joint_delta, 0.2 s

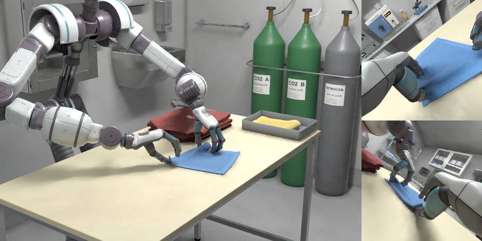R joints 59 61 -62 101 30 6 30, 734 -207 38, 50 44 -75, 56 50 67, 29, tips 21 33 154, 30 83 154, 6 82 154. L joints 72 26 -63 97 23 -77 56, 771 -5 23, 2 0 -100, -100 8 -2, 54, tips 21 -20 154, 30 -95 155, 5 -95 155. Torso joints 471. Base. Camera 1875 -1728 764, -56 78 -29, 81 58 0

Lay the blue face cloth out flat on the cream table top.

R493507504505501504499499t500500500i500500500m500500500 L499500499499497503501499t501499500i500500501m500500500 B500500500
